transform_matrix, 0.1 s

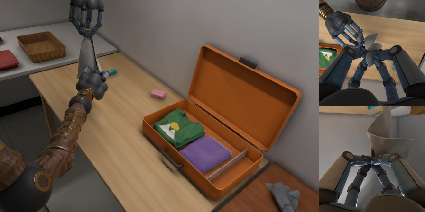R 679 72 237, 64 76 -12, -38 45 81, 5, tips 0 -13 174, 11 2 173, 1 12 173, -11 -3 172. L 662 140 418, -20 -5 -98, -78 61 13, 5, tips 0 13 174, 12 -2 174, 3 -12 174, -10 3 173. Base. Camera 248 -861 850, 52 59 -61, 79 -61 8
right matrix: -0.663 -0.382 0.644 0.679 0.477 0.448 0.756 0.072 -0.578 0.808 -0.115 0.237; gripper: 0.005; thumb: 0.000 -0.013 0.174; index: 0.011 0.002 0.173; middle: 0.001 0.012 0.173; ring: -0.011 -0.003 0.172
left matrix: -0.591 -0.782 -0.200 0.662 -0.790 0.610 -0.052 0.140 0.163 0.127 -0.978 0.418; gripper: 0.005; thumb: 0.000 0.013 0.174; index: 0.012 -0.002 0.174; middle: 0.003 -0.012 0.174; ring: -0.010 0.003 0.173
base: 0.000 0.000 0.000

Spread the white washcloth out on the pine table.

right matrix: -0.684 -0.399 0.610 0.674 0.416 0.474 0.776 0.066 -0.599 0.785 -0.158 0.239; gripper: 0.000; thumb: 0.000 0.000 0.166; index: -0.010 0.000 0.159; middle: 0.000 -0.008 0.159; ring: 0.007 0.000 0.159
left matrix: -0.663 -0.729 -0.169 0.657 -0.732 0.679 -0.058 0.145 0.157 0.085 -0.984 0.416; gripper: 0.000; thumb: 0.000 0.000 0.166; index: -0.009 0.000 0.160; middle: 0.000 0.010 0.159; ring: 0.009 0.000 0.160
